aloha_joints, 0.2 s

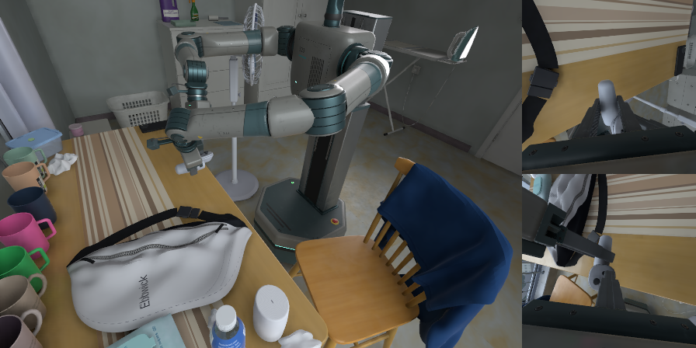R joints 87 23 -90 101 80 -64 81, 634 46 132, 19 39 -90, 2 -92 -39, 0. L joints 92 28 -106 74 126 -65 31, 680 81 101, -17 -48 -86, -1 -87 49, 37. Torso joints 632. Camera 885 787 633, -45 -64 -62, -84 54 6
[1.610, 0.488, -1.846, 1.288, 2.206, -1.142, 0.546, 0.29, 1.514, 0.403, -1.570, 1.763, 1.389, -1.125, 1.410, 0.00, 0.632]

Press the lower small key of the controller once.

[1.609, 0.488, -1.844, 1.286, 2.209, -1.144, 0.546, 0.21, 1.513, 0.406, -1.569, 1.765, 1.390, -1.123, 1.408, 0.00, 0.632]
